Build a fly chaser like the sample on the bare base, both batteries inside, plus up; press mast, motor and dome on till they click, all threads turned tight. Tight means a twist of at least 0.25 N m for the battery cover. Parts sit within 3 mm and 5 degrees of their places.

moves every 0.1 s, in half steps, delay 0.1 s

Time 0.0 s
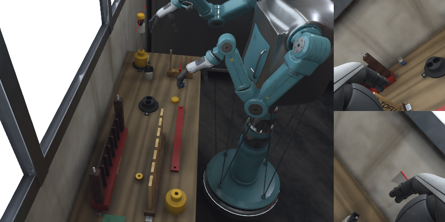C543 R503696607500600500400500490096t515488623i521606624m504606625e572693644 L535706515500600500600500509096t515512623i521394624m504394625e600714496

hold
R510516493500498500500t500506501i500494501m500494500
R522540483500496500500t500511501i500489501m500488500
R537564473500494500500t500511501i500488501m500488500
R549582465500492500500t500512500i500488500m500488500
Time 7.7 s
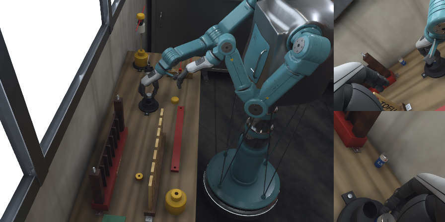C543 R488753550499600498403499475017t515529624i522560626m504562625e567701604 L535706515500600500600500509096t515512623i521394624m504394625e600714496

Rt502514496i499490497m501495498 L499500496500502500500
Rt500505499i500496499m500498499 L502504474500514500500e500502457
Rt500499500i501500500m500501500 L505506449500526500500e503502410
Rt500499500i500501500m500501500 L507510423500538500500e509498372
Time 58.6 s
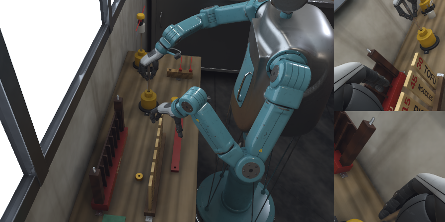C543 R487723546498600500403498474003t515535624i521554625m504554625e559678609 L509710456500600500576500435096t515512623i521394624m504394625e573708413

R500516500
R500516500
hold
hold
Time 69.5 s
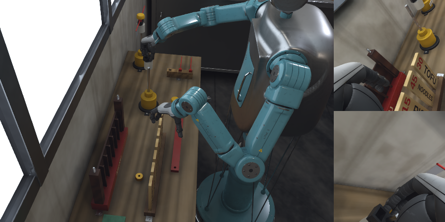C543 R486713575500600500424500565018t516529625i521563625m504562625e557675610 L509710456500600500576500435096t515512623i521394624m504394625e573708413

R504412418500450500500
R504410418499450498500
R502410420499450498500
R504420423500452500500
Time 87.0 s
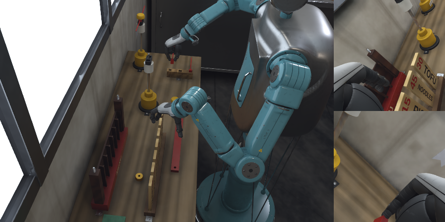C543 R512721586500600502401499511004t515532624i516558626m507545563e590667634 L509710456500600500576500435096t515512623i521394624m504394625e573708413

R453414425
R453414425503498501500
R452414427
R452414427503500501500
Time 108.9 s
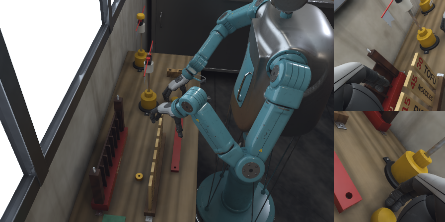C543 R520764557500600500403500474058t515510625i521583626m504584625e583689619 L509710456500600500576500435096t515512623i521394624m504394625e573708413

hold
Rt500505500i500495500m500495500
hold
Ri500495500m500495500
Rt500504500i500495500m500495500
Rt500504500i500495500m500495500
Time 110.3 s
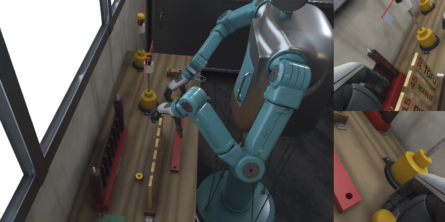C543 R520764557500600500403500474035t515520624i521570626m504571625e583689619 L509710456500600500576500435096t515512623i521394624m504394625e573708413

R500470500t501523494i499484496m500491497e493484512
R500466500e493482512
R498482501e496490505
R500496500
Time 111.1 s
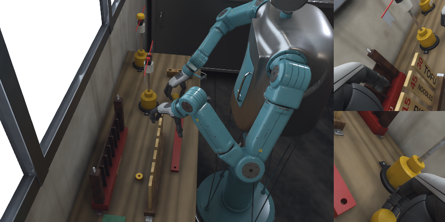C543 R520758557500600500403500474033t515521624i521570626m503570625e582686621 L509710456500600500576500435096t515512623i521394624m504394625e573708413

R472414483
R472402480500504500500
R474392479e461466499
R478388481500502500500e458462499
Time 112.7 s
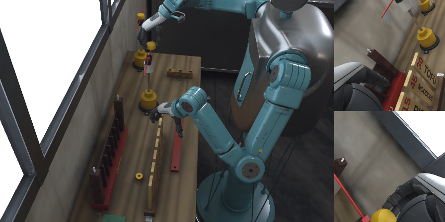C543 R488681546499600499402499482033t515521624i521569626m504570625e550657609 L509710456500600500576500435096t515512623i521394624m504394625e573708413

R497528499
hold
hold
hold
R500508500
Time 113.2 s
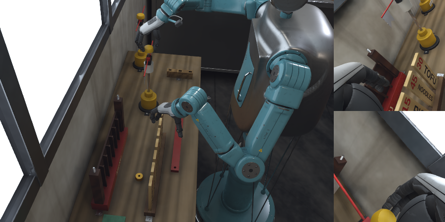C543 R487684546498600499402498482033t515521625i521569626m504570625e550659609 L509710456500600500576500435096t515512623i521394624m504394625e573708413

R500514500
R500516500
R500516500499500498500
R500516500
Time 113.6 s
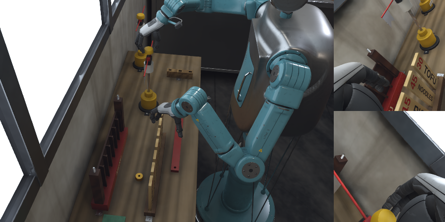C543 R487687546498600499402498482033t515521625i521569626m504570625e551661609 L509710456500600500576500435096t515512623i521394624m504394625e573708413

R500516500
R500510500
hold
hold
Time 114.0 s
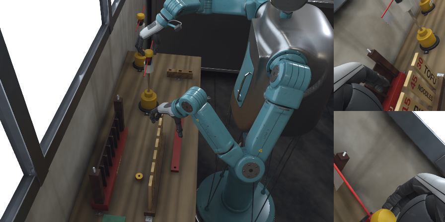C543 R487690546499600499402499483033t515521625i521569626m504570625e551662609 L509710456500600500576500435096t515512623i521394624m504394625e573708413

R500506500t503531490i499479493m501489496
R500514500t505539485i499474490m501486495
R500518500t505540484i499473490m501485495
R500520500t505540484
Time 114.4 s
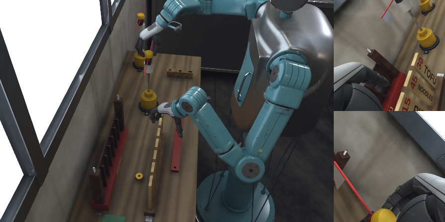C543 R487691546499600499402498482032t515522624i522569625m504570625e551663610 L509710456500600500576500435096t515512623i521394624m504394625e573708413

R500528500
R500536500
R501536502t504540484m500486495
R501534502502500496500e504506502
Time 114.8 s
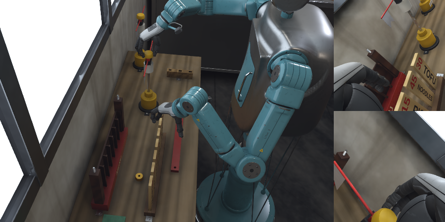C543 R487692546497600498402497483032t515522624i522568625m504570625e552664610 L509710456500600500576500435096t515512623i521394624m504394625e574708413

hold
hold
R499522503
R499510503
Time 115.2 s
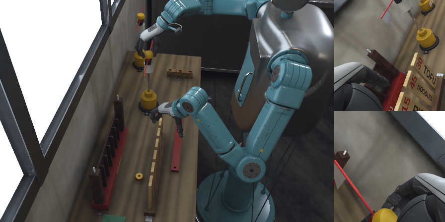C543 R487692546497600499402497483032t515522624i522568625m503569624e552663610 L509710456500600500576500435096t515512623i521394624m504394625e574708413

R501502502
R500494500
R500494500
R500494500
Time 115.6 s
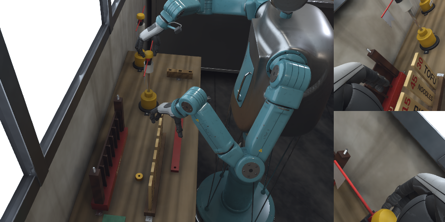C543 R487691546499600499402499483032t515521624i522568625m503570625e551662610 L509710456500600500576500435096t515512623i521394624m504394625e573708413

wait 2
Rt502522494i499486496m501493498
Rt499500500i500499500m500499500
Rt500499500i500501500m500501500
Rt500499500i500502500m500502500
Rt500499500i500502500m500502500
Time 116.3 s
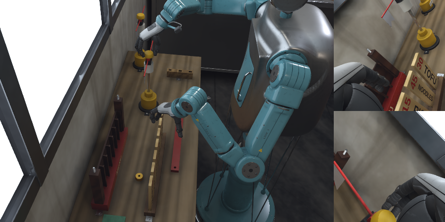C543 R487691546499600499402498483037t515518625i522570626m503571625e551662610 L509710456500600500576500435096t515512623i521394624m504394625e573708413

Rt500499500i500502500m500502500
Rt500493500i500508500m500508500
Rt500492500i499511500m501511500
Rm501508500
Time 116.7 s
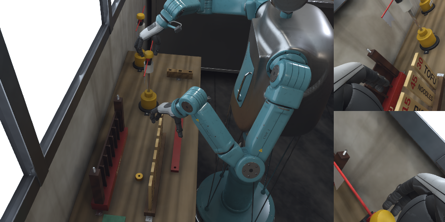C543 R487691546499600499402499483050t515513625i522578626m503579625e551662610 L509710456500600500576500435096t515512623i521394624m504394625e573708413

Rt501498500
hold
hold
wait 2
R500488500
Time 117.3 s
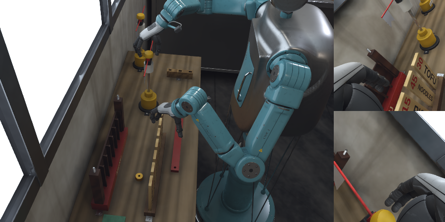C543 R487691546499600499402499483056t515511625i521582626m504582625e551662610 L509710456500600500576500435096t515512623i521394624m504394625e573708413

R500468500
R514454503
R538452511
R565464519
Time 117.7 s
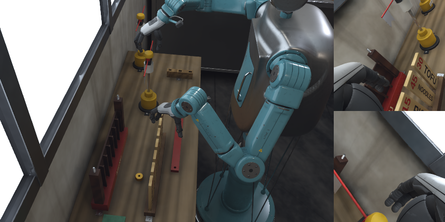C543 R489684546499600499402499482056t515511625i521582626m504582625e551659610 L509710456500600500576500435096t515512623i521394624m504394625e573708413

R586478525
R590488524e540490546
R578490520e535488539
R552492514
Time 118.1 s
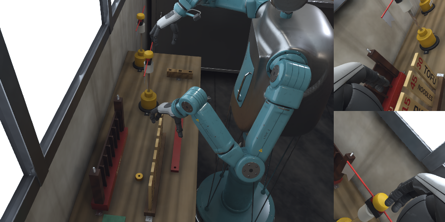C543 R508679551498600499402498483056t515511625i521582626m504582625e559656620 L509710456500600500576500435096t515512623i521394624m504394625e573708413

R523496506
hold
R500500500
hold
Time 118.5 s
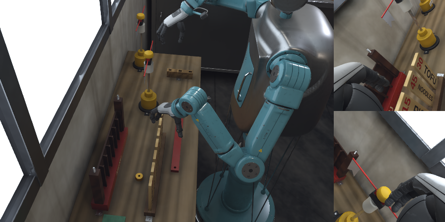C543 R511678552499600499402499483056t515511625i521582626m504582625e561656621 L509710456500600500576500435096t515512623i521394624m504394625e573708413

hold
hold
hold
hold
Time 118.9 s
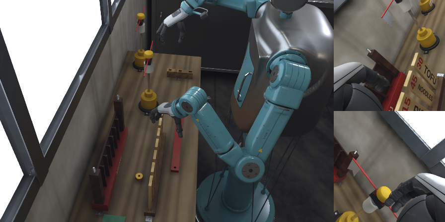C543 R511678552499600499402499483056t515511625i521582626m504582625e560656621 L509710456500600500576500435096t515512623i521394624m504394625e573708413

hold
hold
hold
hold
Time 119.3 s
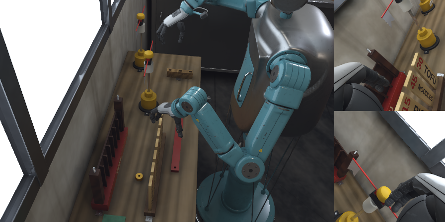C543 R511678552499600499402499483056t515511625i521582626m504582625e560656621 L509710456500600500576500435096t515512623i521394624m504394625e573708413

done
